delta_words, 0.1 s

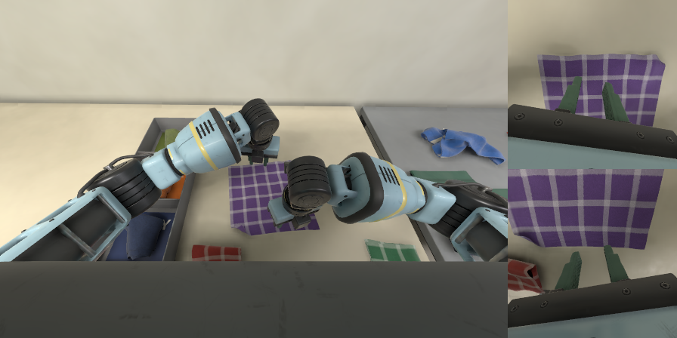R 88 484 182, -3 100 4, 94 1 33, 37. L 15 478 380, 1 98 20, 99 1 -12, 34. Base. Head 0 54. Camera 1352, 0 81 59, 100 0 0

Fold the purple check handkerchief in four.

R left 14 down 14 away 3 tipnear 2 cw 7 open 1 L right 13 down 17 away 16 tipnear 1 ccw 8 tipright 1 B500500500
